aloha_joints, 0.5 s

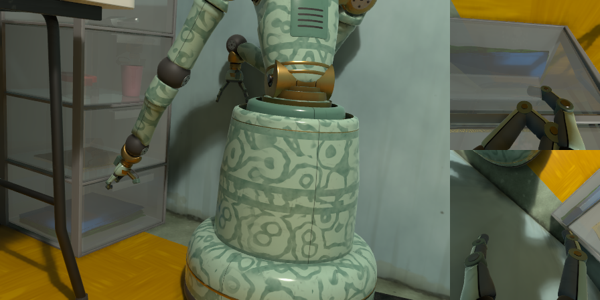R joints 45 -9 -42 90 11 -114 -43, 407 63 468, 0 0 -100, 0 100 0, 83, tips 0 -49 96, 0 49 97. L joints 32 27 -32 20 -10 -10 -4, 335 430 192, 34 39 -86, -72 70 3, 0, tips 0 8 88, 0 9 33. Torso joints 36. Camera -1074 412 627, 95 -22 -21, -21 -98 8
[0.560, 0.473, -0.554, 0.343, -0.166, -0.172, -0.068, 0.00, 0.000, 0.008, 0.088, 0.000, 0.009, 0.033, 0.791, -0.155, -0.737, 1.574, 0.197, -1.990, -0.758, 1.00, 0.000, -0.049, 0.096, 0.000, 0.049, 0.097, 0.036]

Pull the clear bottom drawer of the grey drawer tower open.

[0.523, 0.484, -0.546, 0.428, -0.168, -0.226, -0.060, 0.00, 0.000, 0.004, 0.087, 0.000, -0.003, 0.019, 0.791, -0.155, -0.737, 1.574, 0.197, -1.990, -0.758, 1.00, 0.000, -0.049, 0.096, 0.000, 0.049, 0.097, 0.036]
